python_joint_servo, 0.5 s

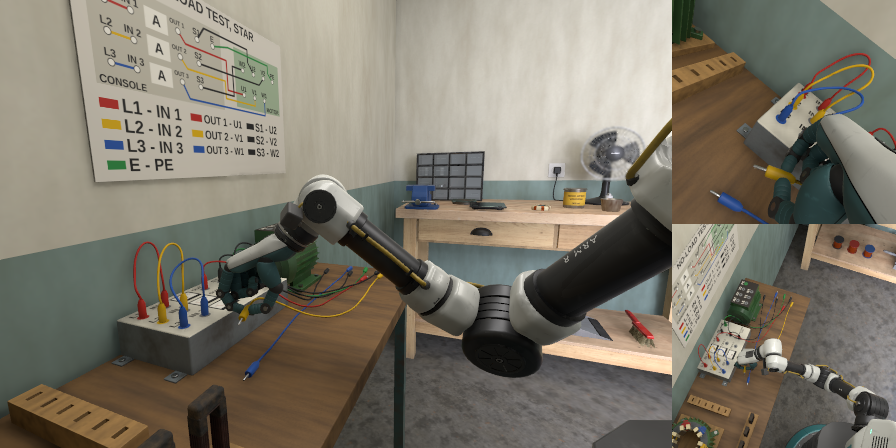R joints 30 31 111 38 -87 11, 559 -321 76, 8 15 -99, 99 8 9, 0, tips 18 35 106, 19 56 107, 7 44 63, -10 41 57, -22 41 52. Torso joints 246. Base. Camera 291 123 306, 25 -95 -17, -97 -25 -2
arm.servo_j([0.525, 0.535, 1.935, 0.663, -1.525, 0.199])
arm.gripper.move(0.000)
arm.move_thumb(0.018, 0.035, 0.106)
arm.move_index(0.019, 0.056, 0.107)
arm.move_middle(0.007, 0.044, 0.063)
arm.move_ring(-0.010, 0.041, 0.057)
arm.move_little(-0.022, 0.041, 0.052)
torso.move(0.246)
base.move(0.000, 0.000, 0.000)

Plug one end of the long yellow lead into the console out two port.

arm.servo_j([0.696, 0.480, 1.723, 0.523, -1.464, -0.266])
arm.move_thumb(0.021, 0.053, 0.095)
arm.move_index(0.023, 0.039, 0.095)
arm.move_middle(0.007, 0.045, 0.063)
arm.move_ring(-0.011, 0.043, 0.056)
arm.move_little(-0.021, 0.042, 0.051)
